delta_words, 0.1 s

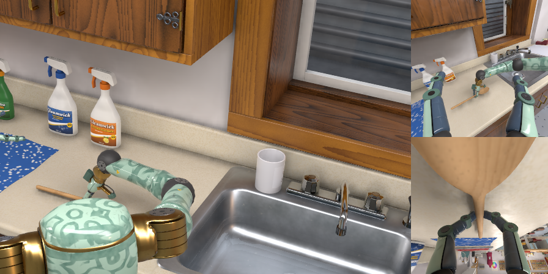R -280 1137 1643, -42 89 19, -39 1 -92, 4, tips 0 -8 95, 0 7 96. L -407 773 1402, 75 10 66, 63 24 -74, 83, tips 0 50 96, 0 -49 97. Camera 1163, 3 48 87, 100 -6 0

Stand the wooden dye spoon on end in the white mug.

R right 29 up 31 away 7 tipaway 1 tipright 5 close 4t500513494i500478487 L right 0 tipaway 0
